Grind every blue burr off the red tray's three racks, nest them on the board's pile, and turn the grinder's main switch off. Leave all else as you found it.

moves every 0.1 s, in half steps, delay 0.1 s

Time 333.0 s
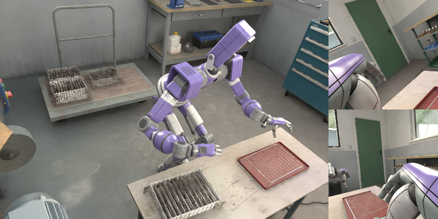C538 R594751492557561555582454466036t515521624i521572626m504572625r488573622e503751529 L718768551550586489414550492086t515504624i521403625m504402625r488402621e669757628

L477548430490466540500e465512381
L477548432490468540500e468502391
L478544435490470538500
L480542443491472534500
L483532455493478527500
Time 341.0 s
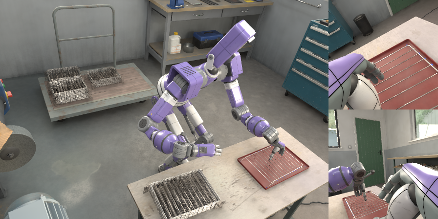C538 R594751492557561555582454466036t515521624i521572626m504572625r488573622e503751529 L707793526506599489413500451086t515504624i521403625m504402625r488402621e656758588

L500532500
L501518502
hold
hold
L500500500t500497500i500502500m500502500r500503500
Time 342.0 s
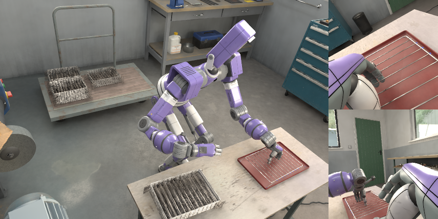C538 R594751492557561555582454466036t515521624i521572626m504572625r488573622e503751529 L707800526506599488413500451070t515498624i521411625m504414626r487413621e654759589

Lt500487500i500505500m500498499
Lt500479500i500510500m500500499
L500498500t500480500i500510500m500504500r500503500
L500494500i500512500m500506500
L500490500
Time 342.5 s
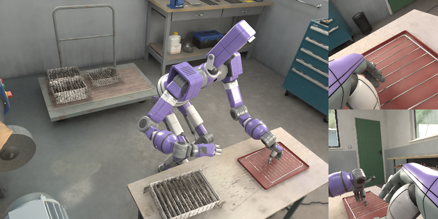C538 R594751492557561555582454466036t515521624i521572626m504572625r488573622e503751529 L707800526506599488413500451068t515495624i521410625m504414625r487412621e654759589

L502486499t500482499
L500486500r500503500
L500490500
Lt501483499i500512500m500501500r500504500
hold
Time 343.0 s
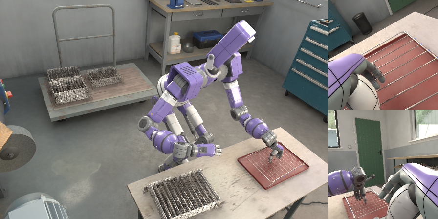C538 R594751492557561555582454466036t515521624i521572626m504572625r488573622e503751529 L707798526506599488413500451064t515493624i521411625m504418625r487414621e654759589

hold
hold
hold
hold
hold
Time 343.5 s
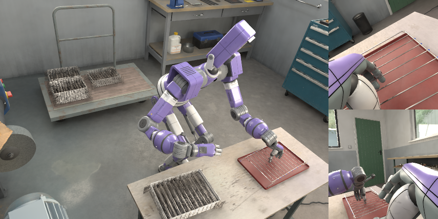C538 R594751492557561555582454466036t515521624i521572626m504572625r488573622e503751529 L707798526506599488413500451063t515493624i521412625m504418625r487415621e654759589

hold
hold
hold
L498494499507498488500t502479499i499514500m500501500r500503500
L495490497513496478500t503466495i499522499m501505499r501505500e499496490
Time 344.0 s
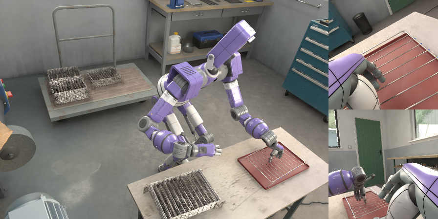C538 R594751492557561555582454466036t515521624i521572626m504572625r488573622e503751529 L707798526506599488413500451063t515493624i521412625m504418625r487415621e654759589

L493490496517496471500t503460492i499525498m501507499r501506500e498494484
L493490498514496469500t503459490i499528496m500510498r500507500
L494496500492498477500i499529496
L497502503467502486500t502465492r500508499
L501504504456506489500
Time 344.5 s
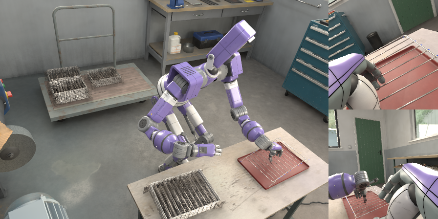C538 R594751492557561555582454466036t515521624i521572626m504572625r488573622e503751529 L707795525528596496417522449054t516486623i520414625m504421624r487417622e653759588

L501504504452506490500e492528571
L501506504452506490500e499520573
L502508506454506490500
L499508504453506488500
L499506504453506488500
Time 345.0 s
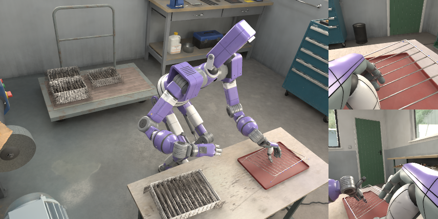C538 R594751492557561555582454466036t515521624i521572626m504572625r488573622e503751529 L707796525534585460416509447054t516487623i520414625m504422624r487419621e651766605

L499508504451506488500e490510563
L501506504456506489500m500504500r500505500
L501502502472504495500
L500494500487502499500
L500480500t506463491m500501500
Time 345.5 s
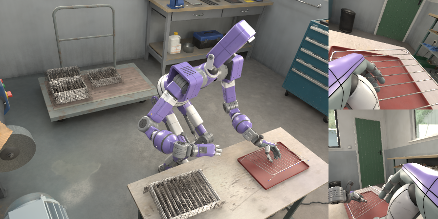C538 R594751492557561555582454466036t515521624i521572626m504572625r488573622e503751529 L707797525538559429413497451052t513487623i520414624m504426624r488421620e648768619

L498462501
L494436502
L485420506e510496506
L463422516502500499500e500500508
L438432525504498499500t503466492m501503500r500504500e484504511
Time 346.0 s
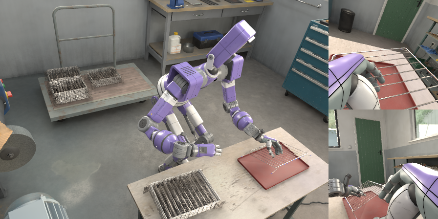C538 R594751492557561555582454466036t515521624i521572626m504572625r488573622e503751529 L706785525538557427413495451051t516485623i520413624m504425624r487422621e649768620

L419448530506498500500e468510513
L412458534506498500500e462510512
L408468536508498500500e456512514
L406468536506498500500e453510511
L416470533506498500500e458508507
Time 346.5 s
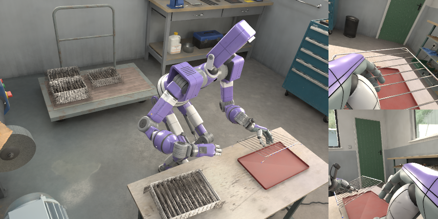C538 R594751492557561555582454466036t515521624i521572626m504572625r488573622e503751529 L686771533539561431414498450052t516486623i520414624m504425625r487423621e641770623

L427474528506498500500e464506504
L442480522e469506500
L459486515e477504500
L477494508502500499500
hold
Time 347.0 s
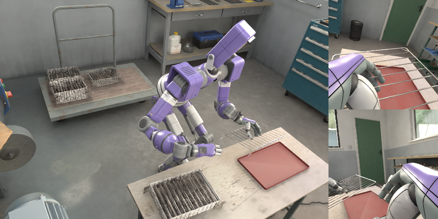C538 R594751492557561555582454466036t515521624i521572626m504572625r488573622e503751529 L669765540540564434414500448052t516486623i520414624m504425625r487423621e633771624

L500500500
hold
hold
hold
hold
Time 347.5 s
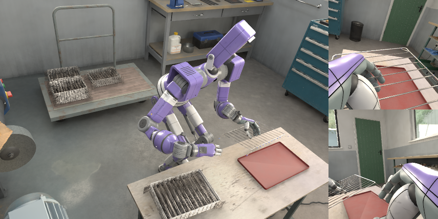C538 R594751492557561555582454466036t515521624i521572626m504572625r488573622e503751529 L668765541540564434414501448052t516486623i520414624m504425625r487423621e632771624

hold
hold
Lt502465492i501529497m500503499
hold
hold
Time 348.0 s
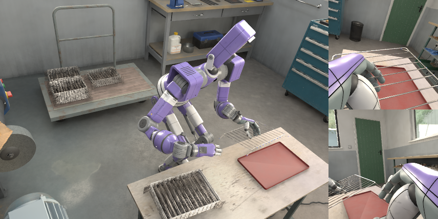C538 R594751492557561555582454466036t515521624i521572626m504572625r488573622e503751529 L668765541540564434414501448052t516486623i521414624m504425624r487423621e632771624

hold
hold
hold
hold
hold
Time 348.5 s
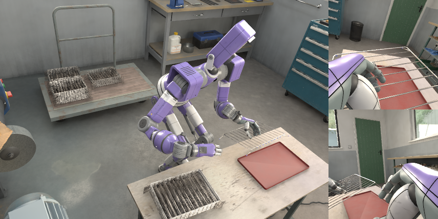C538 R594751492557561555582454466036t515521624i521572626m504572625r488573622e503751529 L668765541540564434414501448051t516486623i522414624m504425624r487423621e632771624

hold
hold
hold
hold
hold
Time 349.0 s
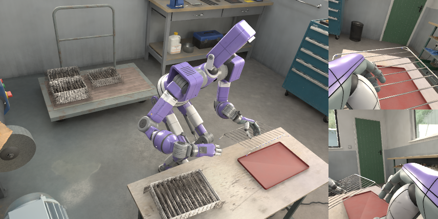C538 R594751492557561555582454466036t515521624i521572626m504572625r488573622e503751529 L668765541540564434414501448051t516486623i522414624m504425624r487423621e632771624

hold
hold
hold
hold
hold
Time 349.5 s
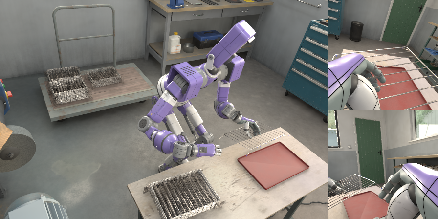C538 R594751492557561555582454466036t515521624i521572626m504572625r488573622e503751529 L668765541540564434414501448051t516486623i522414624m504425624r487423621e632771624

hold
hold
hold
hold
hold
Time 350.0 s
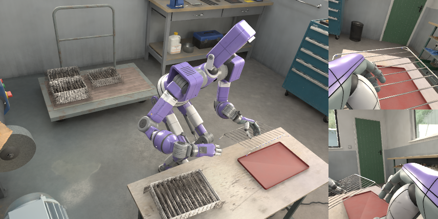C538 R594751492557561555582454466036t515521624i521572626m504572625r488573622e503751529 L668765541540564434414501448051t516486623i522414624m504425624r487423621e632771624

hold
hold
hold
hold
hold
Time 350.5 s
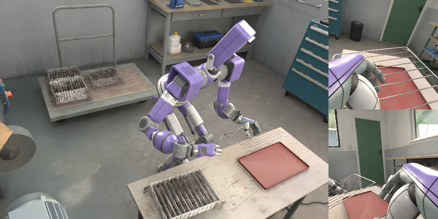C538 R594751492557561555582454466036t515521624i521572626m504572625r488573622e503751529 L668765541540564434414501448051t516486623i522414624m504425624r487423621e632771624

hold
hold
hold
hold
hold
